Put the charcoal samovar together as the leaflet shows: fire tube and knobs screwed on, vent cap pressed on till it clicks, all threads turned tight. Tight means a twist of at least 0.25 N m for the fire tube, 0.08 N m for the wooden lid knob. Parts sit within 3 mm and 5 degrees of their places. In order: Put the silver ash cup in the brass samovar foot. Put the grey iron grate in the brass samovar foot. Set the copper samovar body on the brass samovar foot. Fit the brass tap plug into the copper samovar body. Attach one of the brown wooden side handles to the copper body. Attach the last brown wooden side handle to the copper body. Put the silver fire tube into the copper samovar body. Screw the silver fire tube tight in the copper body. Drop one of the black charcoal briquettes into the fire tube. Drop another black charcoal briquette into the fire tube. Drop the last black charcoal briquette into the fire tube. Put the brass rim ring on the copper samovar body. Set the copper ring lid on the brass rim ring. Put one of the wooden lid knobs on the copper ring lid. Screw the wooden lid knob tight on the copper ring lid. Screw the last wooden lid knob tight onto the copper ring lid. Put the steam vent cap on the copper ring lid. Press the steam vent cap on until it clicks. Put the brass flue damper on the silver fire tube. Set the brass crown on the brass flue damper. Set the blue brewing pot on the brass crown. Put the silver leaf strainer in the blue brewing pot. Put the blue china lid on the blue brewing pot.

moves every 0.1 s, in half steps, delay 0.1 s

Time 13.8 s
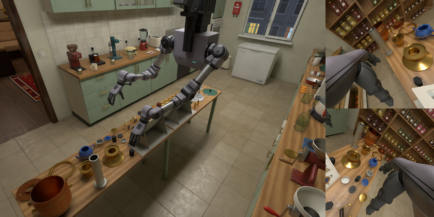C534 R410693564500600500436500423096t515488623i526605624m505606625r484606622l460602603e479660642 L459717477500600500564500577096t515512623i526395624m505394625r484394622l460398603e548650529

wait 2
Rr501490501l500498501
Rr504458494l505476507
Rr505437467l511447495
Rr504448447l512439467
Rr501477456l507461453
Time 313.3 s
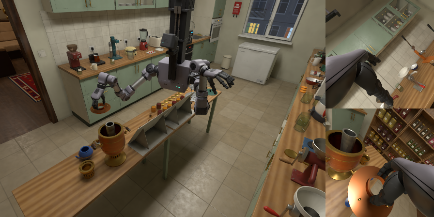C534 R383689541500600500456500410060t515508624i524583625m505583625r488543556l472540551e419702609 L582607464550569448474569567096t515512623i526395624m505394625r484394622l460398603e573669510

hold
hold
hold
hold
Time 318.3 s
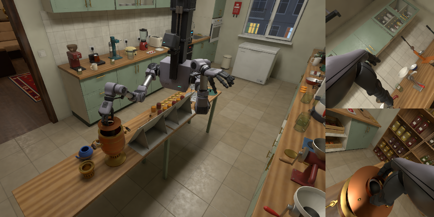C534 R413685485500600501473501404060t515508624i524583625m505583625r488543556l472540551e455680564 L582607465549569447474569567096t515512623i526395624m505394625r484394622l460398603e573669510

R500508500
R500508500
R500508500
R500508500
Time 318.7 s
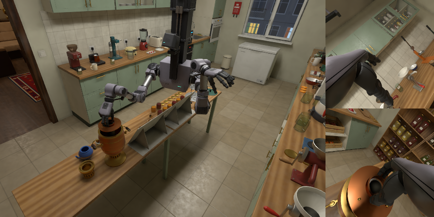C534 R413687485500600501473501404060t515508625i524583625m505583625r488543556l472540551e455681564 L582607465549569447474569567096t515512623i526395624m505394625r484394622l460398603e573669510

R500508498
R500508498
R500508500
R500508500
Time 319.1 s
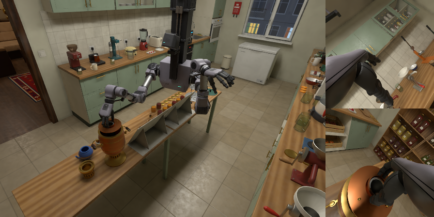C534 R413689485499600501473501404060t515508625i524583625m505583625r488543556l472540551e456683565 L582607465549569447474570567096t515512623i526395624m505394625r484394622l460398603e573669510

R498508500
R500508500
R500510500
R500508500
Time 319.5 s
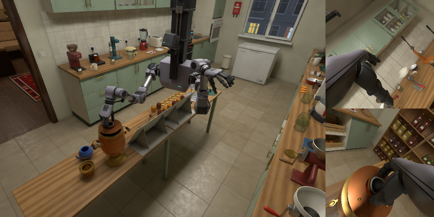C534 R413691485500600501473501404060t515508625i524583625m505583625r488543556l472540551e456684565 L582607465549569447474569567096t515512623i526395624m505394625r484394622l460398603e573669510

R500508500
R498508500
R500508498
R500508500
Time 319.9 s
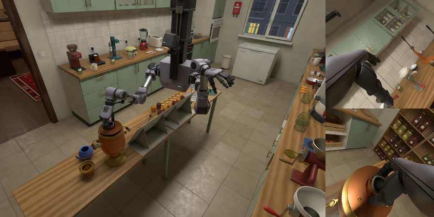C534 R413693485499600501473501404060t515508625i524583625m505583625r488543556l472540551e456685566 L582607465549569447474569567096t515512623i526395624m505394625r484394622l460398603e573669510

R500508500
R498508500
R500508500
R500508500
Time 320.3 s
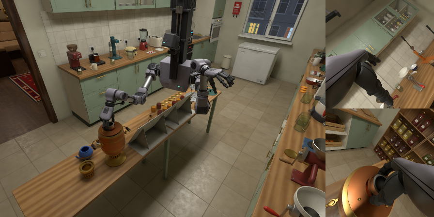C534 R413696485500600501473501404060t515508625i524583625m505583625r488543556l472540551e456687566 L582607465549569447474570567096t515512623i526395624m505394625r484394622l460398603e573669510

R500508500
R500508500
R500508498
R500508498
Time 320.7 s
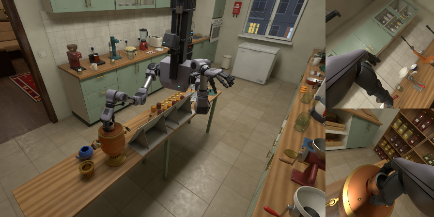C534 R413698485499600501473501404060t516508625i524583625m505583625r488543556l472540551e457688567 L582607465549569447474569567096t515512623i526395624m505394625r484394622l460398603e573669510

R500506500
R500498500
hold
hold
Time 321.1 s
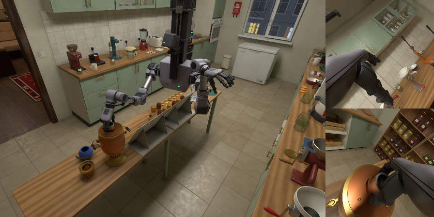C534 R413698485499600501473501404060t516507625i524583625m505583625r488543556l472540551e456688567 L582607465549569447474570567096t515512623i526395624m505394625r484394622l460398603e573669510

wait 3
R500500500t501523498i499488499m500490499
R500500500500498500500t500508500i500496500m500497500
Rt500499500i500501500m500501500
hold
R500500500500502500500i500501500m500501500
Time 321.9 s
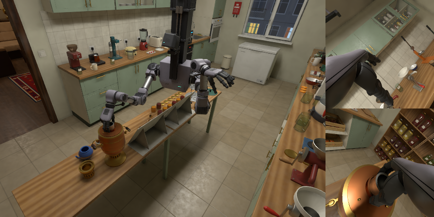C534 R413698485499600501474500404063t515506625i524583625m505583626r488543556l472540551e456688567 L582607465549569447474570567096t515512623i526395624m505394625r484394622l460398603e573669510

Rt500499500i500501500m500501500
Rt500498500i500503500m500503500
Rt500494500i501507500m500507500r500499503l500499502
Rt500496500r500498506l500499504
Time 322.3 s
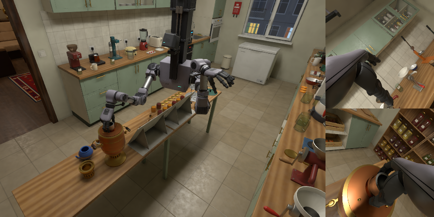C534 R413698485499600501473500404068t515504625i524586625m505586626r488543556l472540551e457688567 L582607465549569447474570567096t515512623i526395624m505394625r484394622l460398603e573669510

Rt500499500i500504500r500498508l500499504
Rl500499505
Rr500499504l500499504
Rl500499504
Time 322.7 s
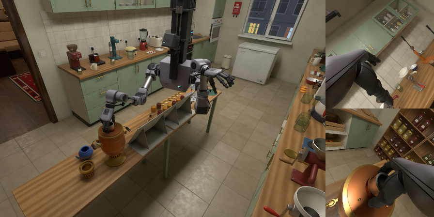C534 R413698485499600501473500404075t515501625i525592625m505591626r489540564l473538556e457688567 L582607465549569447474570567096t515512623i526395624m505394625r484394622l460398603e573669510

Rr500500502
hold
hold
R500494502
R500486502
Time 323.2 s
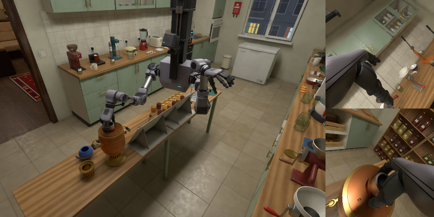C534 R413698485499600501473500404075t515502625i525592625m505592626r489540566l473538559e457688567 L582607465549569447474570567096t515512623i526395624m505394625r484394622l460398603e573669510

R500470500
R500458500502500500500
R500448500
R500448498
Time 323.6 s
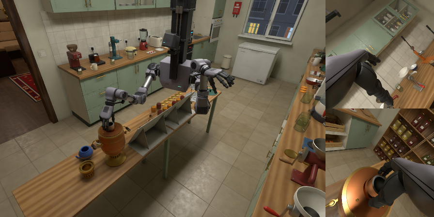C534 R413690485499600501473501404075t515502625i525592625m505592626r489540566l473538559e456683565 L582607465549569447474570567096t515512623i526395624m505394625r484394622l460398603e573669510

R500460500
R500474500
R500488500
hold
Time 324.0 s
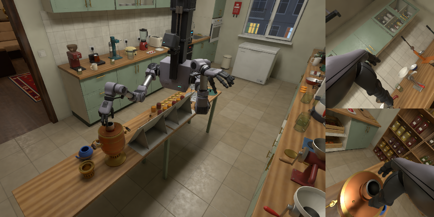C534 R413683485499600501473501404075t515502625i525592625m505592626r489540566l473538559e455678563 L582607465549569447474570567096t515512623i526395624m505394625r484394622l460398603e573669510

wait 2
Rm500499499
Rt499497500i500504501m500487497
Rt500492500i501509501m500465482
Rt500488499i501511499m500458463
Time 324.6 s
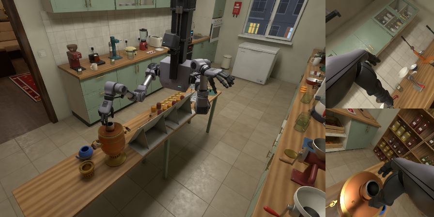C534 R413682485499600501473501404074t515500625i525594626m505584624r489540566l473538559e455678563 L582607465549569447474570567096t515512623i526395624m505394625r484394622l460398603e573669510

Rt500490498i501508498m500468454
hold
Rt500497499
Rm500499496
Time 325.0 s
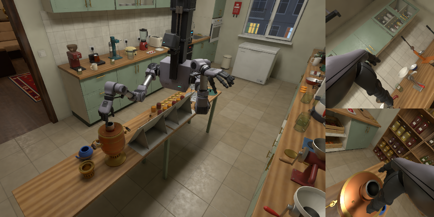C534 R413683485499600501473501404069t515489623i525600626m505544576r489540566l473538559e455678563 L582607465549569447474570567096t515512623i526395624m505394625r484394622l460398603e573669510

hold
hold
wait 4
R492500509496498499500t500508502i500501500
R480498521494496499500t500511502i500497500
